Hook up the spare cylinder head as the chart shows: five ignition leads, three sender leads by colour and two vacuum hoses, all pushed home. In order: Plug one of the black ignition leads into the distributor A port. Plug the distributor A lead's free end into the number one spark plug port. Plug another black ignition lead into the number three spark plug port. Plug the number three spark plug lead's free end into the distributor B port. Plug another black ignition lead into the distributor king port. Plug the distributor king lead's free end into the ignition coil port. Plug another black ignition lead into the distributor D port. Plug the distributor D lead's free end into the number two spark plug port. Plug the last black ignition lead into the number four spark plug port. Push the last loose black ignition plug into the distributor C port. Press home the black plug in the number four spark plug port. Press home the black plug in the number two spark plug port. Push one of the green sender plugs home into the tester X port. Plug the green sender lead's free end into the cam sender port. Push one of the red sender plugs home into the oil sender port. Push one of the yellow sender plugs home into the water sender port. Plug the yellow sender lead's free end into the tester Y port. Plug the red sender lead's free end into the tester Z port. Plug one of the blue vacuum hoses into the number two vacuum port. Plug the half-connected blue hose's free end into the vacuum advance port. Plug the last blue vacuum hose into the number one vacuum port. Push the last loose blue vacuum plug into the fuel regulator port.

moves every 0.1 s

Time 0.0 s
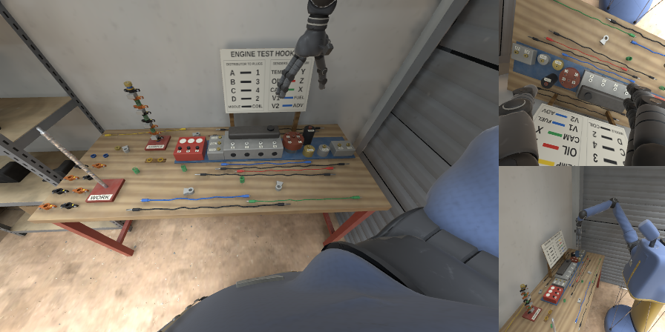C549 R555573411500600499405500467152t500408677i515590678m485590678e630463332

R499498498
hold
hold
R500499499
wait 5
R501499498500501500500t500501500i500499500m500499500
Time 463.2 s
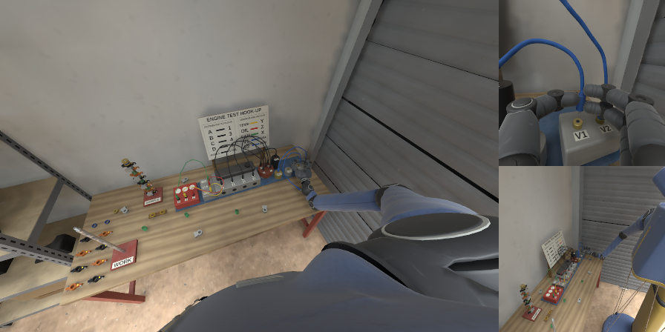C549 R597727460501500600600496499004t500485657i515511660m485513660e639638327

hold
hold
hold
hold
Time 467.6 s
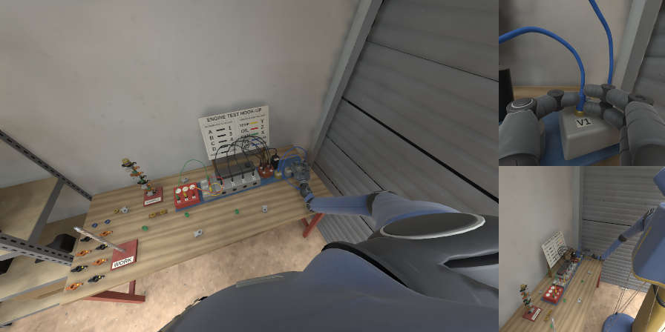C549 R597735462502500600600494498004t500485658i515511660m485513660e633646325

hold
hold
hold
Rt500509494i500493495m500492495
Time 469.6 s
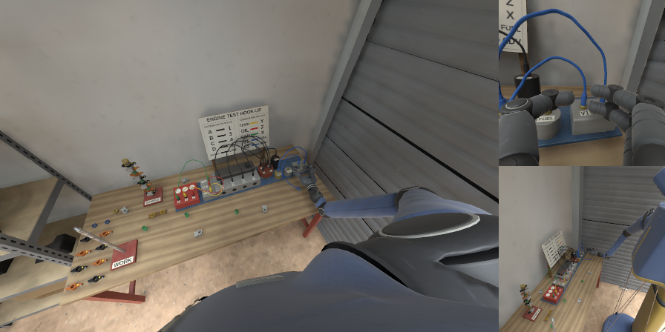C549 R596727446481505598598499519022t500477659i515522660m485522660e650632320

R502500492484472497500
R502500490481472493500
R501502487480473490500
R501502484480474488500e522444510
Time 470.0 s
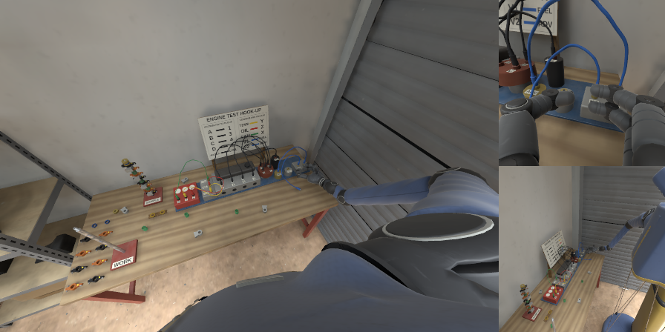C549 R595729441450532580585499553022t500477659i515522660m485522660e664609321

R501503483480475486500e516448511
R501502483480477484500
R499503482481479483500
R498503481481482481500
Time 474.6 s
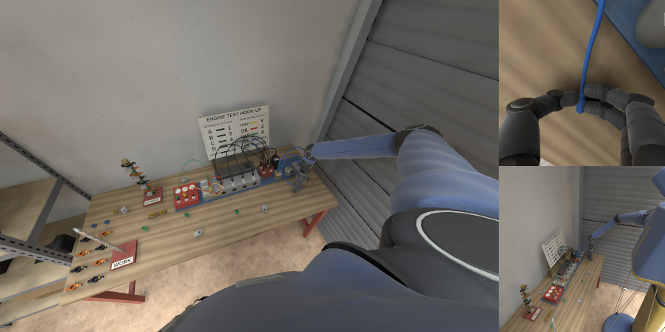C549 R589752415500600500551500586005t500485657i515511659m485514659e643593354

R499460500501502502500m500487494e516479493
R500452502506506506500e529474482
R501450504510511510500e540474469
R503451504513514514500e545475460
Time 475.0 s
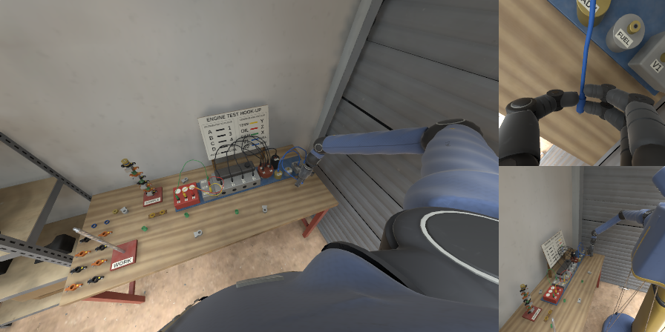C549 R589733417491599511560497580005t500485657i515511659m485514660e655583346

R503455505514515516500e542480457
R502466504511512513500e531486465
R500478503508508509500e519491477
R498484503506506507500
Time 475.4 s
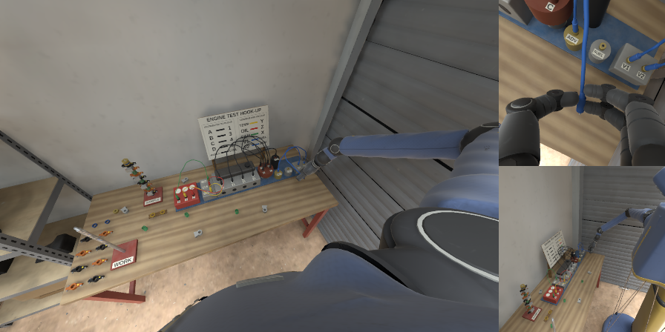C549 R589722419479594526571496570005t500485657i515511659m485514660e668575333

R500484503506506506500
R500484501506505506500
R501485500506505506500e512501481
R499488500505504505500e510507482
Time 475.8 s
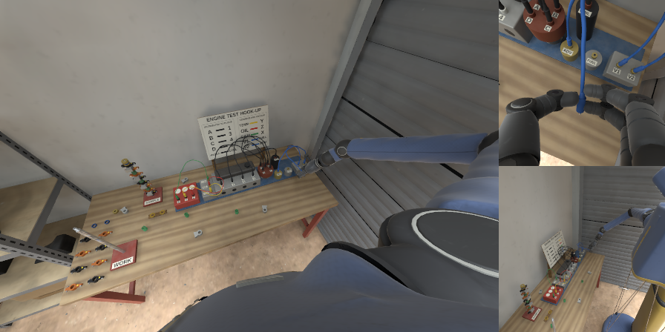C549 R589715421474590536578497563005t500485657i515511659m485514660e673573326

R500491501504504504500e507511485
R499493502503504503500e506508488
R498494501503503503500e505508489
R498492501503503503500e505509488
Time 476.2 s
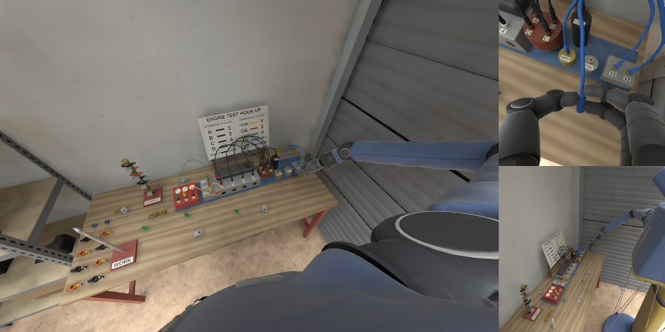C549 R589712422472587541581498559005t500485657i515511659m485514660e676576320

R499492501503503503500e505508488
R499493501504503503500e504509489
R499493501504503503500e504508489
R499493501503504503500e504508489
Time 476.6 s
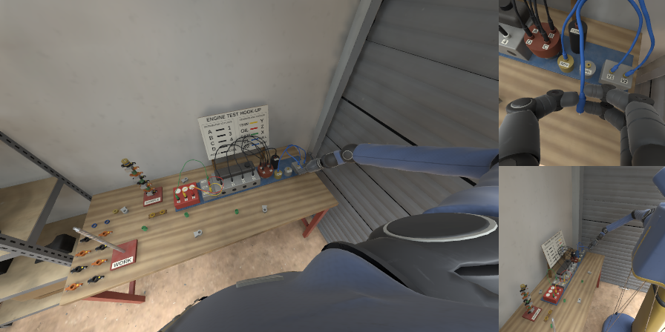C549 R588710423470584546583499555005t500485657i515511659m485514660e678580315

R499492501503504503500e503510489
R498493501503503503500e503511489
R496498504508505505500e503512488
R493505510515508508500
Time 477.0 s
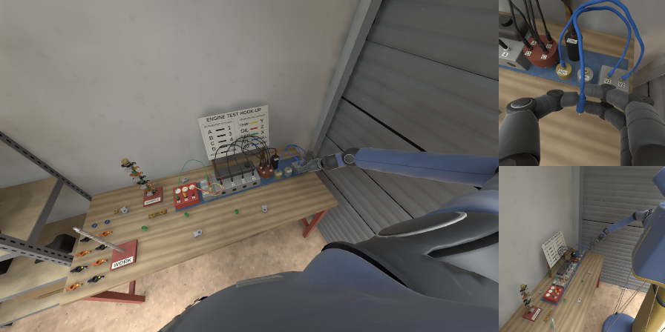C549 R588708425469580552586500551005t500485657i515511659m485514660e680583311

R490512512520510510500
R489513513524511511500
R490512512525511510500
R491511511525510509500
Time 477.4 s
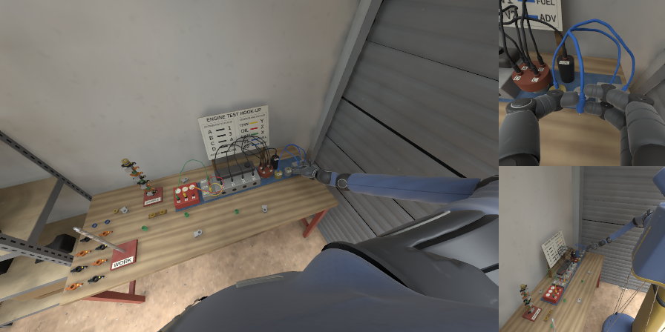C549 R583713432469552579593500536005t500485657i515511659m485514660e677598306

R491510511524510508500
R491511510524510507500
R491512510524510507500
R491512511523509506500
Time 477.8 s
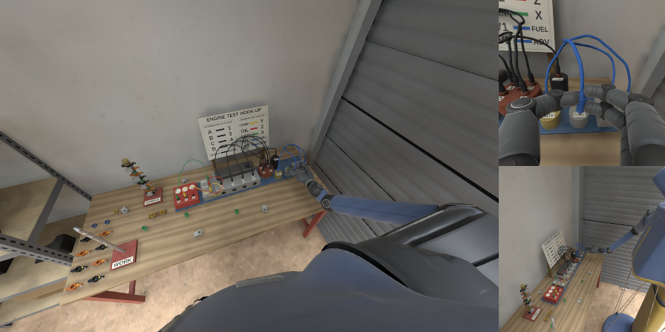C549 R581717437475526593597501526005t500485657i515511659m485514660e666626300

R490515515521508504500
R489519521519508502500
R489520525513505499500
R491517527507503497500
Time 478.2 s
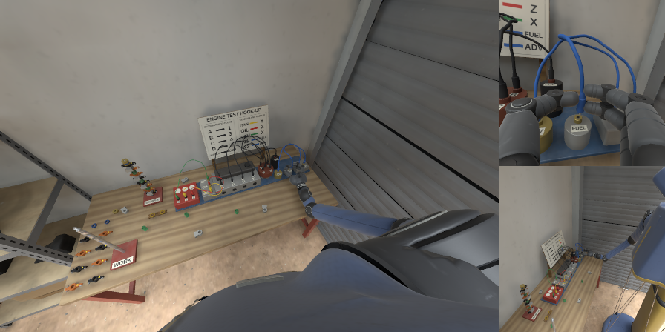C549 R578725447483501599599497517005t500485657i515511659m485514660e646651298

R494511522
R495507514
R498502506500500499500
hold
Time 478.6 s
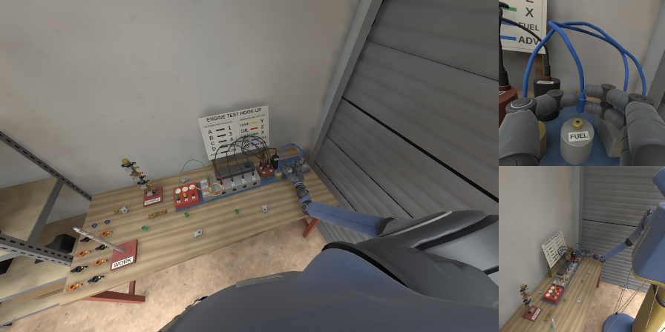C549 R577728453484499599599496516005t500485657i515511659m485514660e638656301

hold
hold
R499499499497500499500
R499500499495499499500
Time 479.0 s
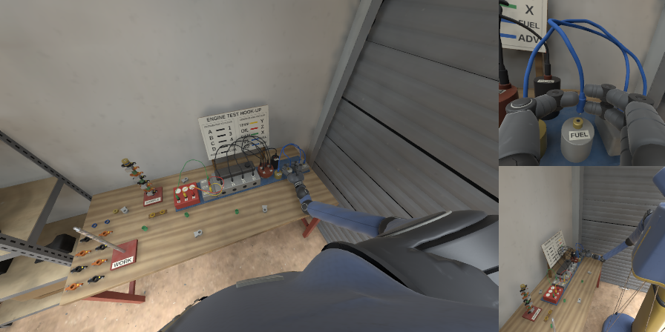C549 R577729453484502599599495516005t500485657i515511659m485514660e639655302

R499502500494497499500
R498502500493497499500
R499501500493497498500e512485507
R499501499494498498500
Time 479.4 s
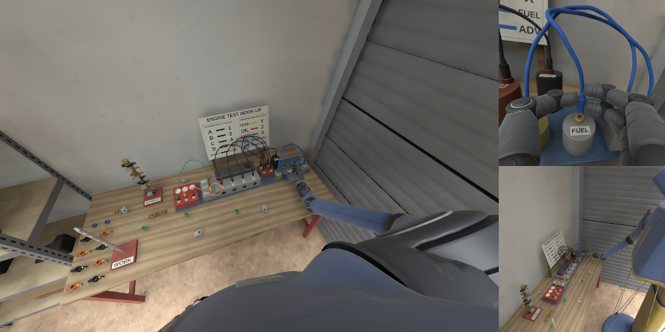C549 R576731453481510598598495520005t500485657i515511659m485514660e643650303

R500500499
R498501499499499500500
R499502501
R499503502
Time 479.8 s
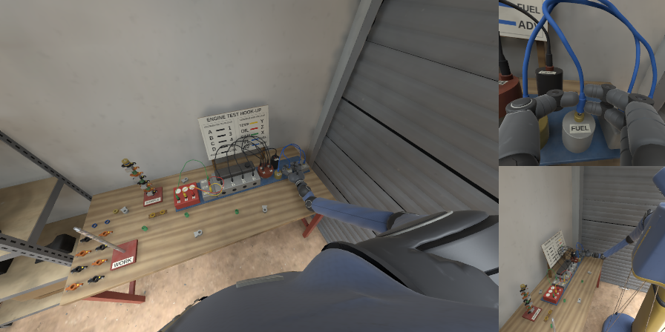C549 R576733453479513597598495521005t500485657i515511659m485514660e644649304

R499502501
R499501499
hold
R499500498
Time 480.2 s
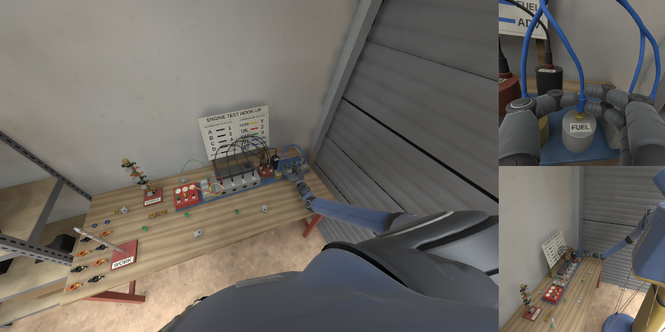C549 R576734454479513597598495521005t500485657i515511659m485514660e643650304

hold
hold
R500501500
R500504501
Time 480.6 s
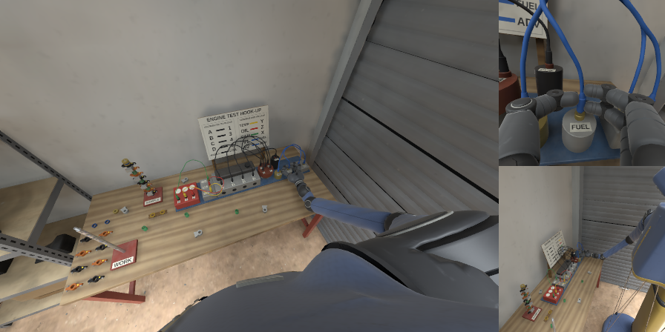C549 R576734454479513597598495521005t500485657i515511659m485514660e643651304

R500505500
R500506499
R500507499
R500508498
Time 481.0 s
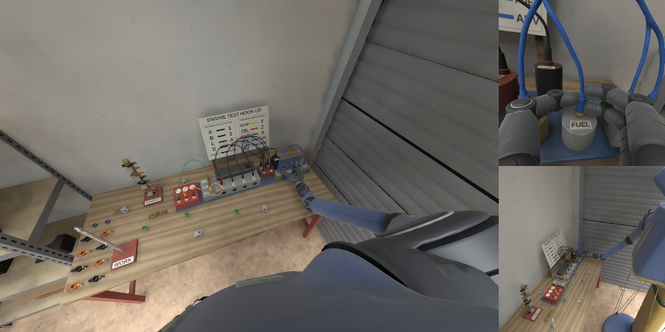C549 R576736455479513597598495521005t500485657i515511659m485514660e642652305

hold
R500504498
R500502499
R500500499500500500500
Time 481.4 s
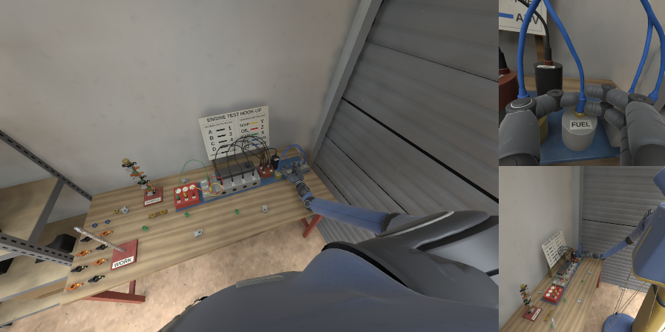C549 R576736455479513597598495521005t500485657i515511660m485514660e641652305

R500499499
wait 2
Rt500513493i500489494m500488494
Rt500505497i500498497m500496497
Rt500496501i500507500m500505500
Rt500492502i500510500m500508500
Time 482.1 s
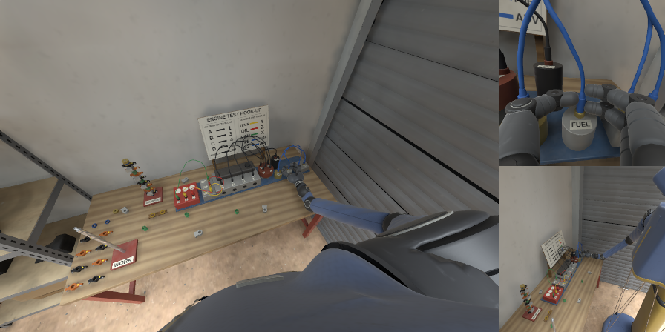C549 R576736454479514597598495521008t500484657i515513659m485515660e642652304

Rt500492502i500510501m500508501
Rt500493501i500506501
Rt500498500m500502500
R499497498
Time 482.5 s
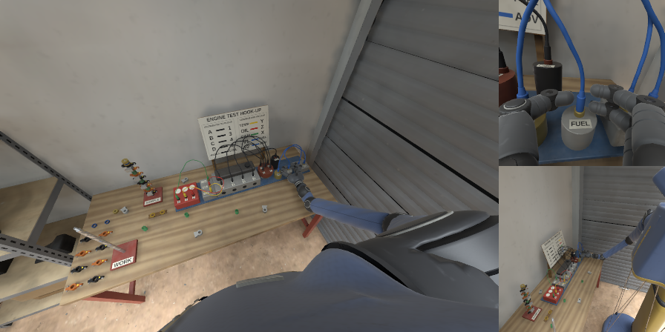C549 R576736454479513597598495521024t500476659i515522660m485522660e641652304

Rt500501500i500499500
Rt500501500
R500497496e501498503
R501496492
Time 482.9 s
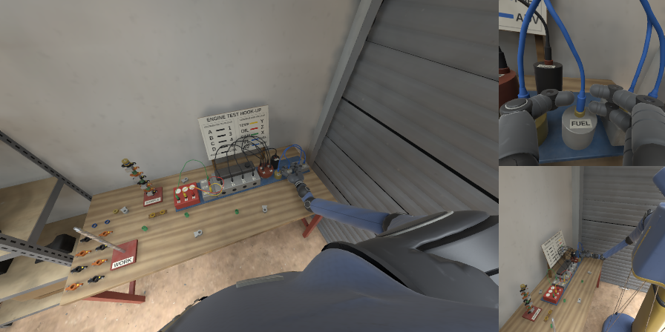C549 R576736453480513597598495521022t500477659i515521660m485522660e642651304

R503494483
R506491471
R510488460499499500500
R514487453496499500500e535474482
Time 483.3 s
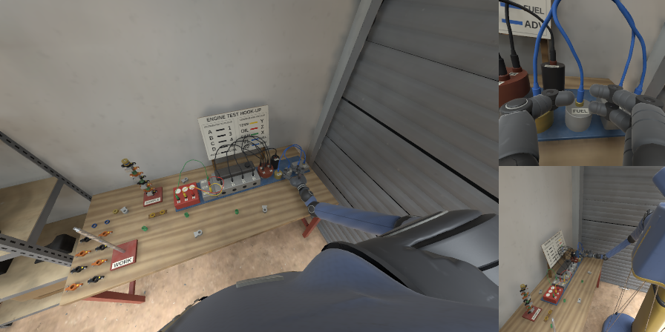C549 R579733443479514597598495522022t500477659i515521660m485522660e650647298

R516489449493498500500e540464485
R518491447490497501500e542456487
R516494454489497501500
R512496468492498500500
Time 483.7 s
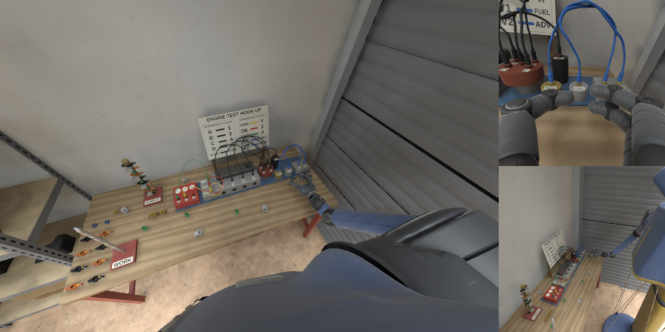C549 R586730422477527593597499525022t500477659i515521660m485522660e666629293

R506498482496498500500
R502499492498499500500
hold
hold
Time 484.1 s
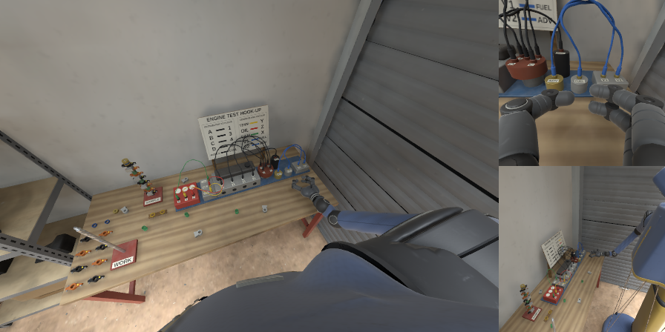C549 R587730418475531592597500526022t500477659i515521660m485522660e670625292

hold
hold
hold
hold
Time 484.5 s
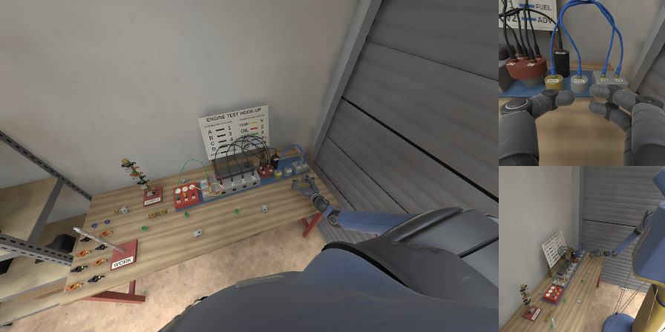C549 R587730418475531592597500526022t500477659i515521660m485522660e670625292

hold
hold
hold
hold
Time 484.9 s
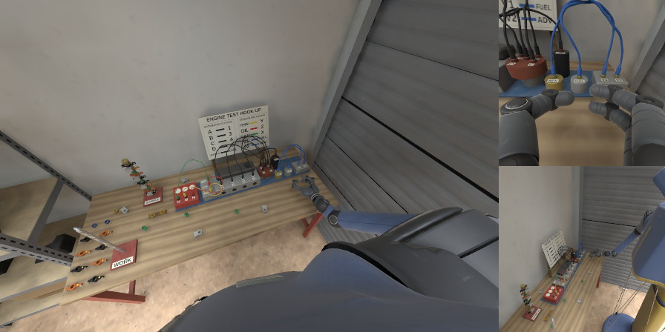C549 R587730418475531592597500526022t500477659i515521660m485522660e670625292

done
